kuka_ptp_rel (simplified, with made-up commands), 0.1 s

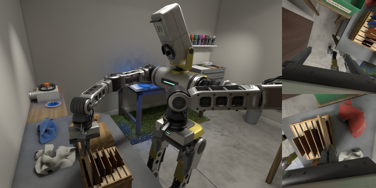R joints 88 -4 -89 38 -93 89 -38, 572 -6 190, 0 0 -100, 99 -17 0, 4. L joints 130 60 -125 112 -72 84 -135, 400 280 280, 0 0 -100, 0 -100 0, 110. Torso joints 464. Base. Camera 737 530 650, -59 -72 -35, -78 62 4

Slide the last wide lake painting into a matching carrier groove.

R: PTP_REL {A1 -0.63, A2 -0.11, A3 -0.24, A4 -0.25, A5 -0.23, A6 -0.62, A7 -0.13}
R: GRIP(0.4)
